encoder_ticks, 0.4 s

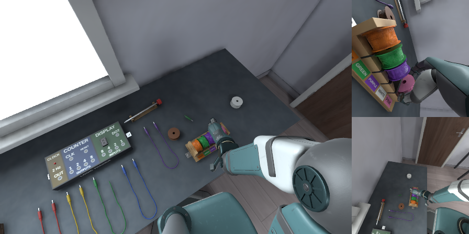R joints -70 29 142 -46 -41, 230 429 57, 51 23 -83, -20 97 15, 60, tips 15 9 124, 21 84 125, 5 85 125. Torso joints 604. Base. Head 72 63. Camera -40 233 735, 14 43 -89, 95 -32 0
1255,2380,3662,1523,1583,60,15,9,124,21,84,125,5,85,125,604,0,0,2048,2863,2766

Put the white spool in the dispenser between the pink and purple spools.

1267,2289,3661,1613,1639,68,15,5,124,21,88,125,4,89,125,604,0,0,2048,2862,2766
